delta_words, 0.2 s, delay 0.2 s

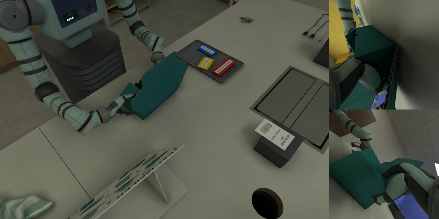R -145 648 522, 67 68 30, 48 -71 52, 58, tips 13 4 104, 17 74 105, 3 75 105. L -14 695 688, 63 58 -51, 63 -1 77, 0, tips 17 -31 91, 16 -42 92, 6 -38 53. Base. Camera 1470, -2 79 61, 100 3 0

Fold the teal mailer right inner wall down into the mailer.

R right 16 down 18 away 16 tipnear 15 cw 4 tipleft 7 close 4t500506500i500500500m500499500 L right 1 down 7 tipnear 2 tipright 2t500484490i503515488m500500500 B500500500
